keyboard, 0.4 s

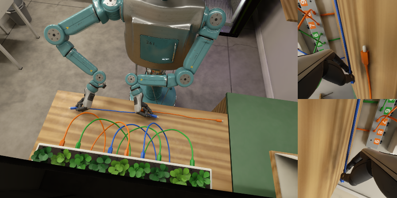R -372 931 395, -82 55 -15, 17 -1 -98, 0, tips 16 38 123, 16 57 125, 7 45 64. L 40 931 357, 77 55 -32, 37 2 93, 0, tips 16 -36 125, 17 -55 127, 6 -45 64. Base. Camera 975, 3 90 44, 100 -3 0

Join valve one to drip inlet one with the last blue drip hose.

R> r1 w1 thumb 1 4 -2 index 0 -4 -1 middle 0 0 -2 L> r1 thumb -1 -1 0 index 0 3 -1 middle 0 0 -1
